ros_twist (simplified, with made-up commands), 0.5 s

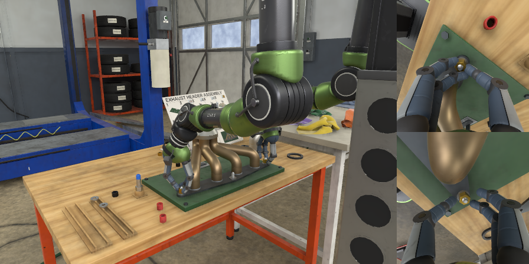R 399 -209 47, 15 -7 -99, 91 -39 16, 30, tips 0 -20 145, 12 34 148, -12 20 147. L 407 206 46, -9 -4 -100, 86 51 -10, 0, tips 0 11 144, 12 -16 148, -12 5 139. Base. Camera -311 693 453, 76 -60 -25, -62 -78 -1

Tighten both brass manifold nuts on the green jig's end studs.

right_twist: {linear: {x: -0.001, y: -0.004, z: 0.015}, angular: {x: -0.01, y: -0.08, z: 1.42}}
right_gripper: {position: 0.024}
right_thumb: {thumb_x: 0.000, thumb_y: 0.000, thumb_z: 0.000}
right_index: {index_x: 0.000, index_y: -0.026, index_z: -0.002}
right_middle: {middle_x: 0.000, middle_y: 0.000, middle_z: 0.000}
left_twist: {linear: {x: 0.000, y: 0.000, z: 0.000}, angular: {x: 0.00, y: 0.00, z: 0.00}}
left_gripper: {position: 0.000}
left_thumb: {thumb_x: 0.000, thumb_y: 0.000, thumb_z: 0.000}
left_index: {index_x: 0.000, index_y: 0.000, index_z: 0.000}
left_middle: {middle_x: 0.000, middle_y: 0.000, middle_z: 0.000}
cmd_vel: {linear: {x: 0.000, y: 0.000}, angular: {z: 0.000}}
